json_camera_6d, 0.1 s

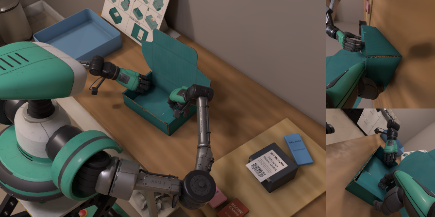R 64 8 1418, 12 54 83, -71 -54 46, 38, tips 15 21 124, 21 74 126, 4 73 125, -12 74 121, -27 76 109. L -90 -94 1579, 51 7 86, -75 -47 48, 4, tips 11 -43 122, 21 -62 124, 4 -63 125, -12 -63 122, -27 -64 110. Base. Camera 1157, -6 -65 -76
{"right": {"position": [0.064, 0.008, 1.418], "rotation": [-0.699, 0.640, -0.319, -0.705, -0.542, 0.457], "gripper": 0.038, "thumb": [0.015, 0.021, 0.124], "index": [0.021, 0.074, 0.126], "middle": [0.004, 0.073, 0.125], "ring": [-0.012, 0.074, 0.121], "little": [-0.027, 0.076, 0.109]}, "left": {"position": [-0.090, -0.094, 1.579], "rotation": [-0.433, 0.882, 0.184, -0.746, -0.465, 0.476], "gripper": 0.004, "thumb": [0.011, -0.043, 0.122], "index": [0.021, -0.062, 0.124], "middle": [0.004, -0.063, 0.125], "ring": [-0.012, -0.063, 0.122], "little": [-0.027, -0.064, 0.110]}, "base": [0.000, 0.000, 0.000]}

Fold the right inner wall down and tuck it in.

{"right": {"position": [0.070, 0.013, 1.429], "rotation": [-0.664, 0.723, -0.189, -0.699, -0.511, 0.500], "gripper": 0.037, "thumb": [0.015, 0.021, 0.124], "index": [0.021, 0.074, 0.125], "middle": [0.005, 0.073, 0.126], "ring": [-0.012, 0.074, 0.121], "little": [-0.027, 0.075, 0.109]}, "left": {"position": [-0.091, -0.091, 1.584], "rotation": [-0.423, 0.883, 0.204, -0.745, -0.467, 0.475], "gripper": 0.000, "thumb": [0.017, -0.067, 0.110], "index": [0.020, -0.054, 0.121], "middle": [0.004, -0.056, 0.122], "ring": [-0.012, -0.058, 0.120], "little": [-0.027, -0.062, 0.109]}, "base": [0.000, 0.000, 0.000]}
